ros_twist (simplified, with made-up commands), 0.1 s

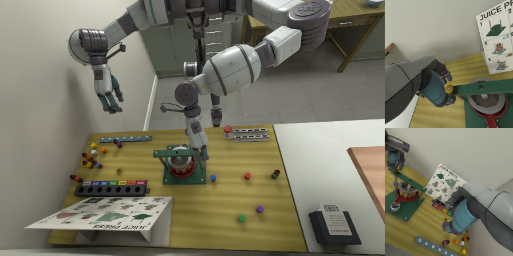R 538 -351 368, 3 0 -100, 100 0 3, 41, tips 21 27 153, 34 89 154, 9 88 155. L 713 -15 238, 0 -3 -100, -93 -37 1, 41, tips 21 -27 153, 33 -89 154, 9 -89 154. Base. Camera 1045 54 899, -55 -12 -82, -2 99 -13

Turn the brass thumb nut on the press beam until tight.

right_twist: {linear: {x: 0.000, y: 0.000, z: 0.000}, angular: {x: 0.00, y: 0.00, z: 0.00}}
right_gripper: {position: 0.041}
right_thumb: {thumb_x: 0.000, thumb_y: 0.000, thumb_z: 0.000}
right_index: {index_x: 0.000, index_y: 0.000, index_z: 0.000}
right_middle: {middle_x: 0.000, middle_y: 0.000, middle_z: 0.000}
left_twist: {linear: {x: -0.001, y: 0.000, z: -0.003}, angular: {x: -0.03, y: 0.02, z: 1.92}}
left_gripper: {position: 0.041}
left_thumb: {thumb_x: 0.000, thumb_y: -0.009, thumb_z: 0.000}
left_index: {index_x: 0.000, index_y: 0.000, index_z: 0.000}
left_middle: {middle_x: 0.000, middle_y: 0.000, middle_z: 0.000}
cmd_vel: {linear: {x: 0.000, y: 0.000}, angular: {z: 0.00}}
